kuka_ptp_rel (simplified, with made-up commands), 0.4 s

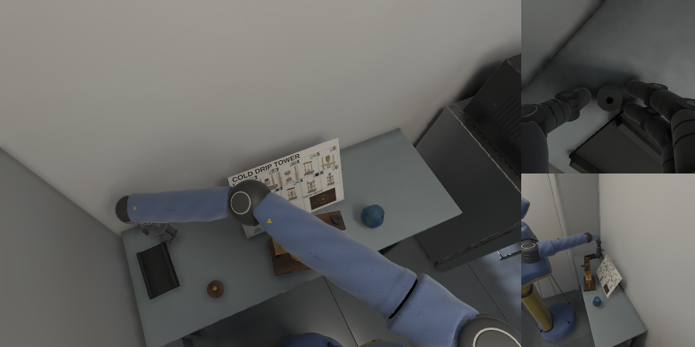R joints 84 -14 -125 42 -62 19 -59, 897 207 23, 0 0 -100, -85 -53 0, 42, tips 0 -33 177, 15 32 178, -15 31 178. Torso joints 877. Base. Camera 322 87 1342, 39 -25 -89, -56 -83 -1

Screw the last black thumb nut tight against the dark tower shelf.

PTP_REL {A1 -0.05, A2 -0.09, A3 -0.06, A4 -0.19, A5 0.00, A6 0.08, A7 -0.06}
GRIP(27.1)
SET_thumb({thumb_x 0.0, thumb_y 8.6, thumb_z -1.1})
SET_index({index_x 0.0, index_y -7.3, index_z -1.3})
SET_middle({middle_x 0.0, middle_y -6.9, middle_z -1.1})
